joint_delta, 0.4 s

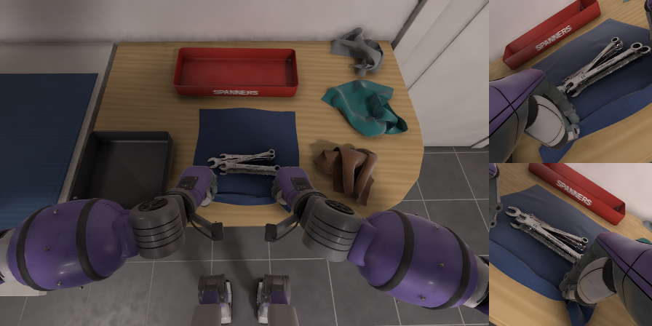R joints 27 44 -63 132 -13 -71 74, 298 -78 16, 1 13 -99, 100 7 2, 0, tips 14 44 124, 21 50 126, 4 52 125, -13 47 121. L joints 40 48 -77 131 -12 -73 84, 301 79 14, 1 -12 -99, -100 7 -2, 0, tips 16 -42 122, 21 -57 124, 4 -58 123, -12 -54 121. Torso joints 448. Base. Head 0 66. Camera 138 0 559, 41 0 -91, 0 -100 0

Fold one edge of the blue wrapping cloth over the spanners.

R518502512519548473482500t504522490i498487494m501493498r500500500 L518501516520554474483501t502486494i499509497m500504499r500500500 B500500500 E500499
